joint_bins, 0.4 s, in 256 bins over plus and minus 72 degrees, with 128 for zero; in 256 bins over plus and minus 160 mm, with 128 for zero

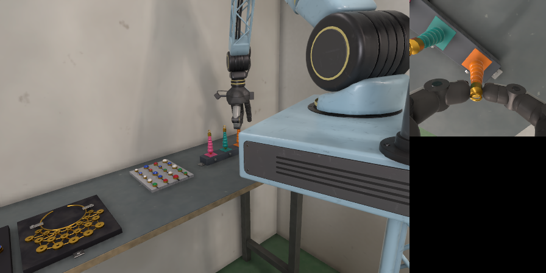R joints 31 43 -8 107 11 31 21, 571 -387 114, 1 0 -100, 38 -92 0, 12, tips 0 -20 158, 30 112 168, 0 15 160, -30 112 166. Torso joints 609. Base. Camera -55 582 457, 62 -72 -31, -77 -63 -7

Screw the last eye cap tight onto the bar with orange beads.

114 131 110 128 151 132 189 15 128 128 128 128 128 128 128 129 128 128 128 128 129 128 128 128
